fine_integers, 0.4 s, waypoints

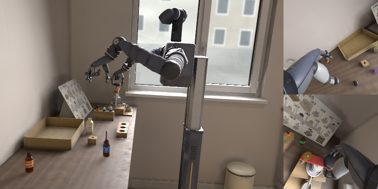R 438 -458 242, -1 -1 -100, 98 -22 -1, 57, tips 15 11 124, 24 82 125, 6 83 126, -10 40 66, -21 39 60. L 489 371 414, 0 0 -100, -100 0 0, 73, tips 15 -3 125, 24 -91 126, 7 -91 125, -10 -40 66, -22 -39 59. Base. Camera 298 1838 682, -3 -98 -22, -100 1 6
43839,-45806,24209,-24499,-19619,259,5690,1513,1061,12418,2413,8249,12522,597,8253,12556,-968,3998,6585,-2108,3887,5979,48860,37108,41364,-22217,22197,20,7283,1498,-281,12469,2402,-9060,12562,664,-9068,12529,-980,-4011,6596,-2151,-3876,5950,0,0,0

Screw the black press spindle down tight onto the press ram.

43989,-45959,24159,-18431,-25433,230,5695,1527,1069,12420,2411,8267,12523,594,8270,12559,-975,4065,6487,-2085,3878,5984,48981,37095,41321,-22219,22196,29,7346,1506,-225,12465,2399,-9077,12560,661,-9084,12530,-985,-4009,6566,-2128,-3873,5945,-12,0,0
